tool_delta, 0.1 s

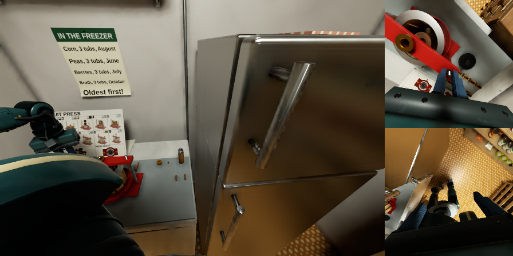R 288 70 22, -1 100 0, 77 1 -64, 110. L -471 380 348, 0 100 0, -86 0 -51, 15. Base. Head 34 34. Camera 586, 0 55 83, 100 0 0

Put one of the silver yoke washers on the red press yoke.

R500500500 L500500500500500500485 B500500500 E499500
